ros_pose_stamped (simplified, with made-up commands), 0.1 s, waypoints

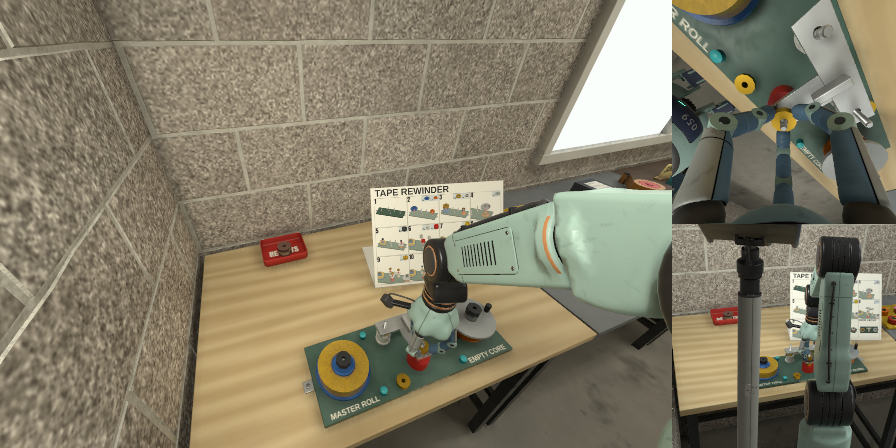R 364 -2 71, 0 0 -100, 63 -78 0, 24, tips 0 -20 146, 18 8 146, -18 9 146. Base. Camera 65 205 619, 81 -5 -58, -6 -100 0
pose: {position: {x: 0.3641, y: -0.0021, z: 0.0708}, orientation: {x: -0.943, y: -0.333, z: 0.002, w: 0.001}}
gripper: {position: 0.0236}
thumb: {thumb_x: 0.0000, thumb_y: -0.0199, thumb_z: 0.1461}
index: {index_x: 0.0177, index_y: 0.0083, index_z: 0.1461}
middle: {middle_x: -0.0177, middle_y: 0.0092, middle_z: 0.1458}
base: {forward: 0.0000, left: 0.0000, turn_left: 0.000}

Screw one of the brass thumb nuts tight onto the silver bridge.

pose: {position: {x: 0.3657, y: -0.0028, z: 0.0709}, orientation: {x: -1.000, y: -0.008, z: 0.004, w: 0.001}}
gripper: {position: 0.0093}
thumb: {thumb_x: 0.0000, thumb_y: -0.0058, thumb_z: 0.1396}
index: {index_x: -0.0026, index_y: -0.0005, index_z: 0.1355}
middle: {middle_x: 0.0001, middle_y: 0.0003, middle_z: 0.1363}
base: {forward: -0.0003, left: 0.0000, turn_left: 0.000}
